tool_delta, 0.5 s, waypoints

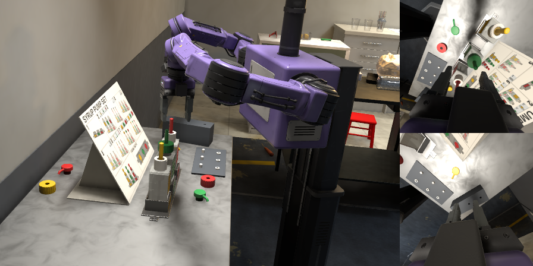R -55 444 1726, 0 100 0, -80 0 61, 32. L -38 455 1351, 0 100 0, -95 0 -32, 66. Base. Camera 705, 3 35 94, 100 -8 0

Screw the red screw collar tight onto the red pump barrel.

R500500500 L494422549500500354500 B500500500
